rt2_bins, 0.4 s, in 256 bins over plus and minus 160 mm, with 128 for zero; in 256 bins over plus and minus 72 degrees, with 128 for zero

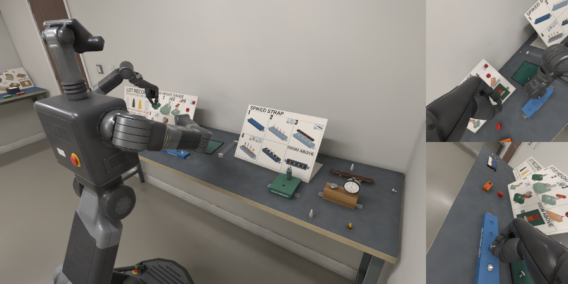R 500 142 47, 0 1 -100, 38 93 0, 0, tips 15 39 125, 17 54 126, 6 43 69, -10 41 62, -21 40 56. L 481 249 307, 0 0 -100, -97 25 0, 0, tips 15 -42 124, 17 -53 126, 6 -44 69, -10 -40 61, -22 -40 56. Base. Camera -350 -795 699, 70 55 -45, 59 -81 -7

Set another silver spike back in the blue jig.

0 129 127 128 128 128 128 254 128 128 128 128 128 128 128 128 128 128 128 128 128 128 128 128 128 128 128 128 128 255 128 128 128 128 128 128 128 128 128 128 128 128 128 128 128 128 128 128
